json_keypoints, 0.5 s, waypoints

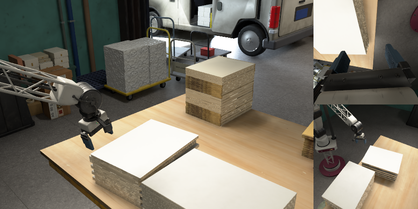R 643 526 1122, 13 17 -98, -59 -78 -21, 94. Camera 920 -602 1765, -4 91 -41, 100 3 -3
{"arm": {"points": [627.7, 505.9, 1239.1, 676.3, 570.3, 1133.7, 609.1, 481.8, 1109.8]}}

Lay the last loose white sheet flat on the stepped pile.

{"done": true}
